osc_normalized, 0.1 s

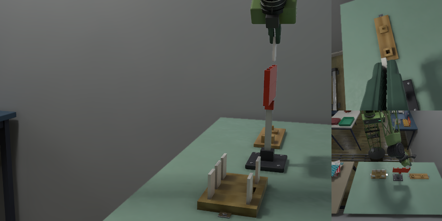R 1081 213 328, 20 65 -74, 95 -30 0, 4. Base. Camera 825 -1015 365, -4 98 -18, 100 4 0

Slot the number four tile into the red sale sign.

[0.000, 0.000, 0.000, 0.000, 0.000, 0.000, 1.00, 0.000, 0.000, 0.000]
